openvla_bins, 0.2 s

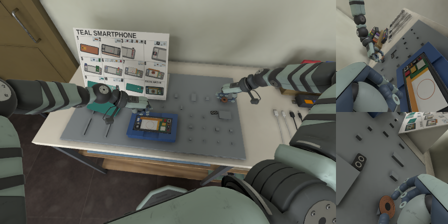R 281 -61 752, -1 53 85, -93 -31 19, 17, tips 14 18 91, 14 59 92, 6 38 54, -8 35 49. L -90 8 638, 26 49 83, -95 27 14, 0, tips 18 -37 67, 15 -40 105, 5 -36 63, -8 -34 56. Base. Head -18 57. Camera 629, 0 -54 -84

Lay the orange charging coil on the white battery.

111 129 115 128 126 127 6 128 128 128 128 128 128 128 128 128 128 128 128 113 138 113 122 110 114 0 128 128 128 128 128 128 128 128 128 128 128 128 128 128 128 128 128
